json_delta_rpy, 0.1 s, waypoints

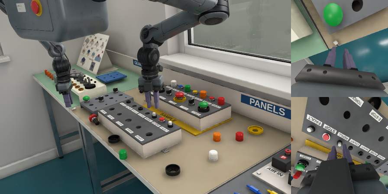R 321 -49 122, 0 0 -100, -43 90 0, 22. L 238 480 44, 0 0 -100, -73 -68 0, 26. Base. Camera -474 -803 601, 66 66 -37, 67 -73 -10

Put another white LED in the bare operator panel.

{"right": {"position": {"x": 0.2, "y": -0.4, "z": 0.2}, "rotation": {"roll": 0.0, "pitch": 0.2, "yaw": 0.0}}, "left": {"position": {"x": 0.8, "y": -0.1, "z": 0.6}, "rotation": {"roll": 0.0, "pitch": -0.1, "yaw": 32.6}}, "base": {"forward": 0.7, "left": 0.3, "turn_left": 0.0}}
